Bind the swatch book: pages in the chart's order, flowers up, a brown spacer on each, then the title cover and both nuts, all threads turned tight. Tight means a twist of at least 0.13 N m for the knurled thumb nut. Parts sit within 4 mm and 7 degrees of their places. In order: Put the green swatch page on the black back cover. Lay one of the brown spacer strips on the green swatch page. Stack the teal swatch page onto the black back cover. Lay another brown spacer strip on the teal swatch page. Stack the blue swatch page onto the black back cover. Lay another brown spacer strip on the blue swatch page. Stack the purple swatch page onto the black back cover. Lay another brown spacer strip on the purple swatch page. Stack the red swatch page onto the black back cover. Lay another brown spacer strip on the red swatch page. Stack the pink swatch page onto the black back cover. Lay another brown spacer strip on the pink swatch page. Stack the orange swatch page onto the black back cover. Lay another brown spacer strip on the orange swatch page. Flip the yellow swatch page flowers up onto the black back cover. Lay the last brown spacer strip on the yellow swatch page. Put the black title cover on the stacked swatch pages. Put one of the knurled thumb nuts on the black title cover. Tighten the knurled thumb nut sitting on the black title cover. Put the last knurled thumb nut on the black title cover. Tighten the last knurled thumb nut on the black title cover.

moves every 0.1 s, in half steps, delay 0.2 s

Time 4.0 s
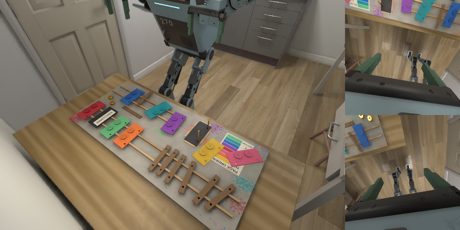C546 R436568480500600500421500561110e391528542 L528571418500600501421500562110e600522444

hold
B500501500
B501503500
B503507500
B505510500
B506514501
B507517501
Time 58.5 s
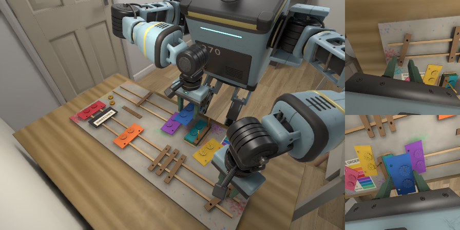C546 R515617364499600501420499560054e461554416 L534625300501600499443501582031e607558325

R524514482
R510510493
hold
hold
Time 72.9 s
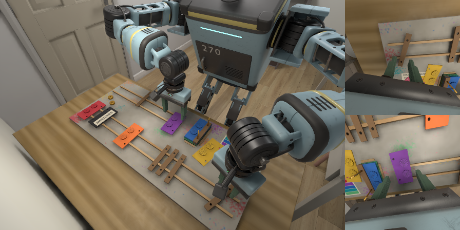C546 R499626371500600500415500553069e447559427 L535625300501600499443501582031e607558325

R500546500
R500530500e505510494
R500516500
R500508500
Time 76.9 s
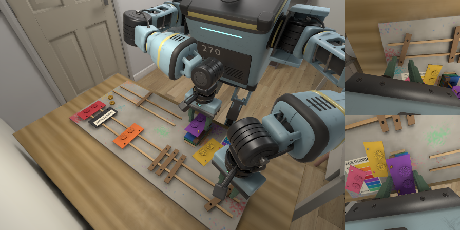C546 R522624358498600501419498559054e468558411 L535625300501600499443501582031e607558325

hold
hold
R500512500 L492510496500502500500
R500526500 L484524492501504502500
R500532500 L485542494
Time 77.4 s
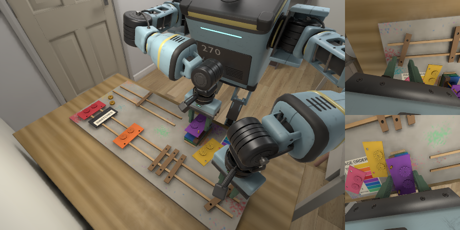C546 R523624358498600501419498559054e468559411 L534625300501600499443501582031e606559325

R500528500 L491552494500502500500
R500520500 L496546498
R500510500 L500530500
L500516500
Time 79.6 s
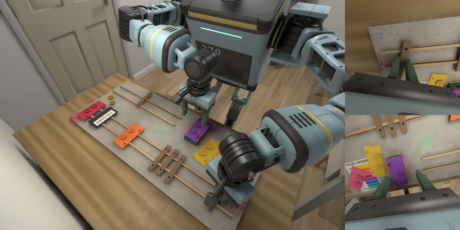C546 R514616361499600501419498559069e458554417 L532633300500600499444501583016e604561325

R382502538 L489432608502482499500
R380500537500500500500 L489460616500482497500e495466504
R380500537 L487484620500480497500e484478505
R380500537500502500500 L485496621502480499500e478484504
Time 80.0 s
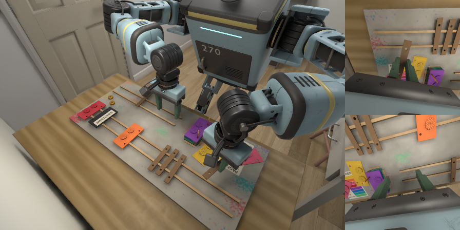C546 R488616369499600501419499559069e442554433 L529617320500600498435501576016e606552326

R380500537 L487500617502482499500e466486505
R382500536500500500500 L489506603502484499500
R383502537 L491512584502486499500
R382502539 L492520556500490500500
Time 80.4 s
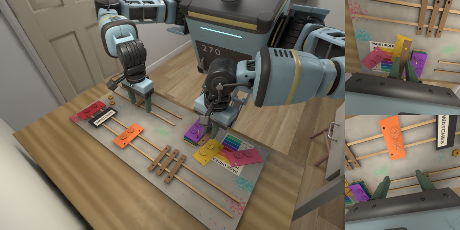C546 R462616376499600500420499560069e433555450 L527616346501600498425503566016e600549327

R380500537500502500500 L496524531501494502500
R382500536 L500518513
R385502536
R389512535500500500500e492508529
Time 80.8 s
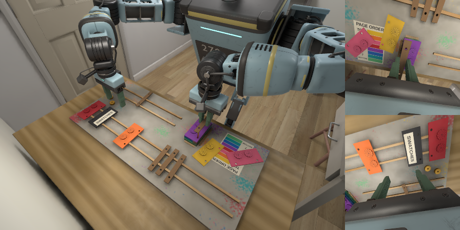C546 R436616384500600500420500560069e428557462 L526620356501600498421502561016e595551327

R401524531e494510519
R428530524e497510512
R455532513
R479522506
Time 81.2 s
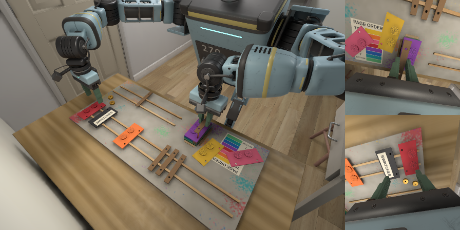C546 R413620391500600500420501560069e427560468 L526621356501600499421502561016e596551327

hold
hold
hold
hold
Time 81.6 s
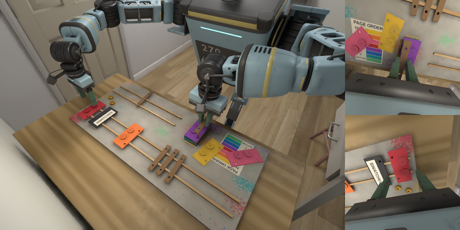C546 R409623392500600500420500560069e426561468 L526621356501600499421502561016e596551327

L500502500
L500506500
L499510498
L499510498
L500510500
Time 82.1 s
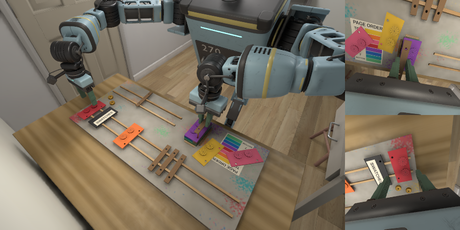C546 R409623392500600499420500560069e426561468 L526622356501600499421502561016e595552327

L500510500
L500508500
L500508500
L500510500
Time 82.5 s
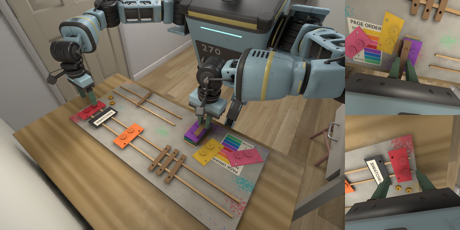C546 R409623392500600499420500560069e426561468 L526624356501600499421502561016e595553327

L500510500
L500508500
L500506500
hold
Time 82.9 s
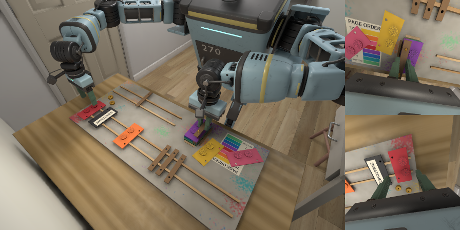C546 R409623392500600499420500560069e426561468 L526626356501600499421502561016e595554326

hold
hold
R495510494 L500508500
R492524486 L500518500
R492540486 L500522497e496502501
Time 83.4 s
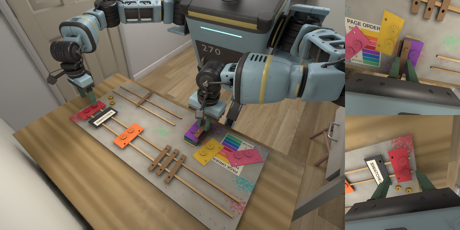C546 R409623392500600499420500560069e427561467 L526626356501600499421502561016e595555326

R496550491 L499520498e496502501
R498544497 L500514500
R500532500 L500508500
R500516500
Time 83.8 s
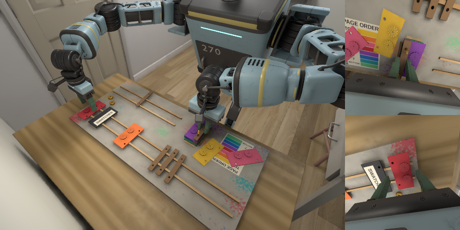C546 R408631389500600499420500560069e427564464 L526630356501600499421502561016e594555326

R501508502
hold
hold
R500500500500500500480 L500500500500500500510
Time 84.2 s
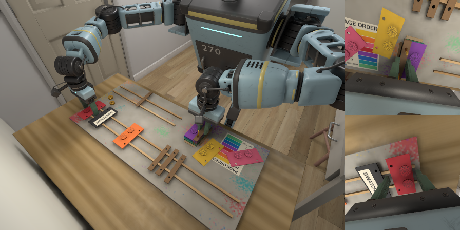C546 R408636389500600499420500560069e427566463 L526631356501600499421502561016e594556326

L500500500500500500508
hold
hold
hold
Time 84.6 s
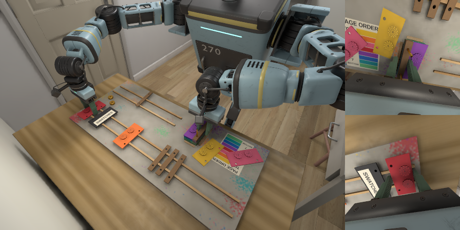C546 R408636389500600499420500560055e427566463 L526631356501600499421502561024e594556326

hold
R504484499 L498484501
R512464496 L500464500500502500500
R539434488 L506446498500504500500
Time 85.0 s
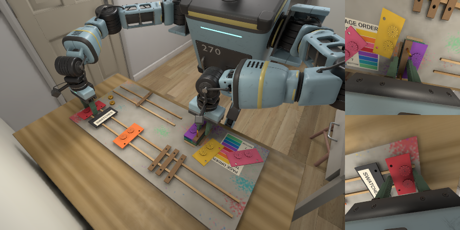C546 R408635389500600500420500560054e427566464 L526630356501600499421502561024e594555326

R567416480 L518440491500510500540
R596420471 L544456475500524500540
R615440467e508466477 L570482457500540500540e586494491
R621466465e512474466 L591496442500552500531e609504499
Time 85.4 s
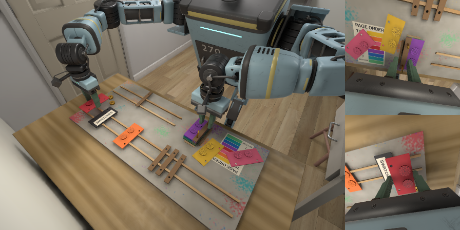C546 R422619386500600499420500560054e428559463 L530619353501600498427502569038e601551326

R621488465e515486456 L604502435500560500500e626514506
R622498466e517492450 L604516435500562500500e626524511
R624500465e522492446 L596530441500556500500e609528519
R622500464e529494436 L572540456500542500500
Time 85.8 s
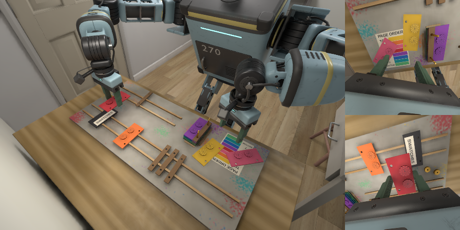C546 R448615379499600500420500560054e431555454 L551620340500600498462501592069e627554327

R621500465e536492431 L544538472499526498500
R621500465 L520524487499512498500
R621500465 L505506496500504500500
R620502467
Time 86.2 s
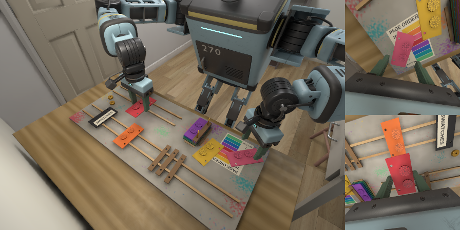C546 R475614371500600500420500560054e438553439 L562627333500600499483501599069e639558330

R622498466
R622500466
R619502466e577494430
R609504469
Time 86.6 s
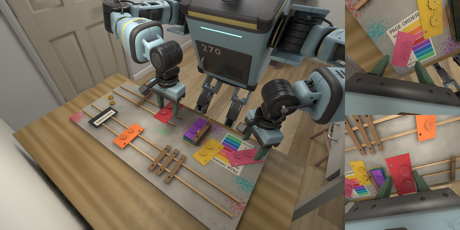C546 R502615364500600501420499560054e452553423 L562627333500600499483501599069e639558330

R591506475
R561518485
R533526490
R512518496
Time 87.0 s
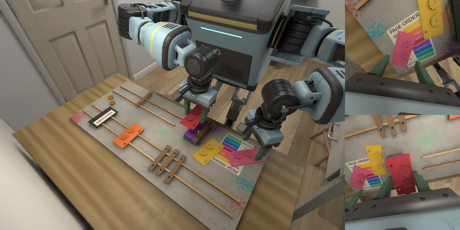C546 R520616359500600501420499560054e464553414 L562627333500600499483501599069e639558330

R502506499
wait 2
R500502500
R500508500501500502500
R500510500
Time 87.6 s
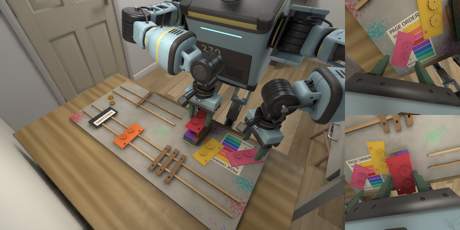C546 R523619359500600500420500560054e467555411 L562627333500600499483501599069e639558330

R500510500501500502500
R500510500
R498510501
R498510501
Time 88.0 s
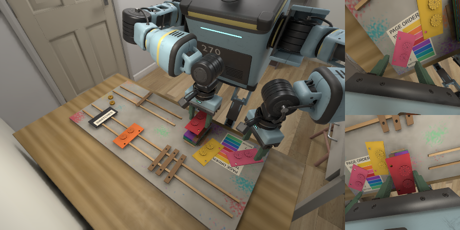C546 R523621358499600501420499560054e468557411 L562627333500600499483501599069e639558330

R500510500
R500510500
R500512500
R500512500
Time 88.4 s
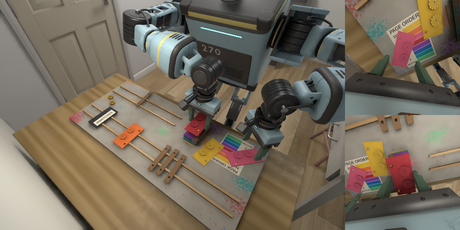C546 R523623358499600501420499560054e468557411 L562627333500600499483501599069e639558330

R500500500500500500500
R500500500503500500500
hold
R500500500500500500500
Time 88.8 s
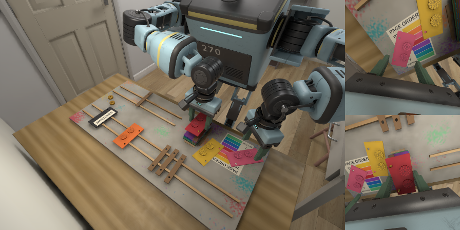C546 R523623359499600500420499560054e467557411 L562627333500600499483501599069e639558330

hold
hold
R500504500493500488500
R499506498490500483500
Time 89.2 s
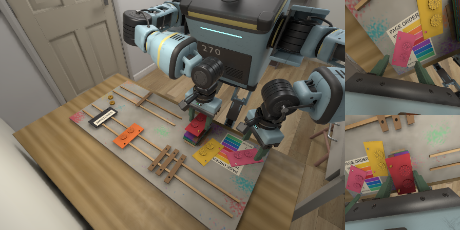C546 R523623358499600501420499560054e468557411 L562627333500600499483501599069e639558330

R498500501505500506500
R502492503523500530500
R506496501513498518500
R502502499495500494500
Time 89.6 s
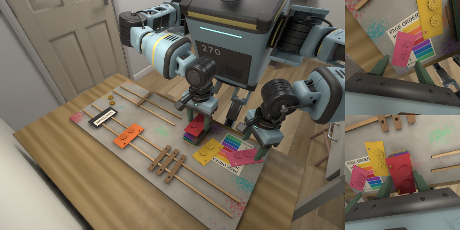C546 R522623359499600502420498560054e470557409 L562627333500600499483501599069e639558330

R496504501490500487500
R496506501
hold
hold
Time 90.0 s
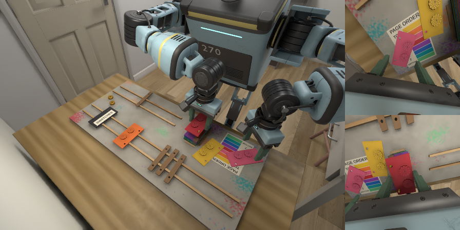C546 R523623359500600501420499560054e468558411 L562627333500600499483501599069e639558330

hold
hold
R500504503493500490500
R500504503491500484500
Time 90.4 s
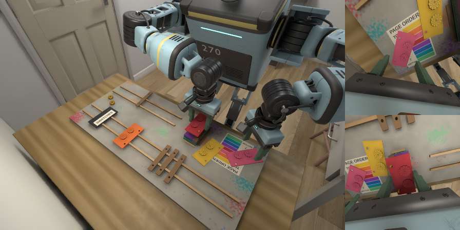C546 R523623359500600502420499559054e468558411 L562627333500600499483501599069e639558330

R499498498508500507500
R501492494523500530500
R506494495513500518500
R503502500494500492500
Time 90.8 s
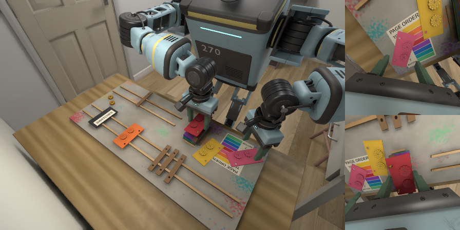C546 R522624359502600501420501559054e466559412 L562627333500600499483501599069e639558330

R495506504490500487500
R495504504495500494500
hold
hold
